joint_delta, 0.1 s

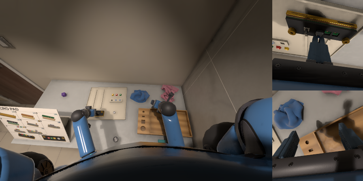R joints -6 -22 140 -8 -88 -145, 384 -214 163, 49 -8 -86, -47 -86 -18, 94. L joints 18 -13 113 13 -73 -26, 450 284 56, 49 -7 -87, 14 99 0, 2. Torso joints 708. Base. Camera 98 -10 840, 53 -7 -84, -14 -99 0

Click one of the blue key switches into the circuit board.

R500499499500501500500 L499501503499497502498 B500500500
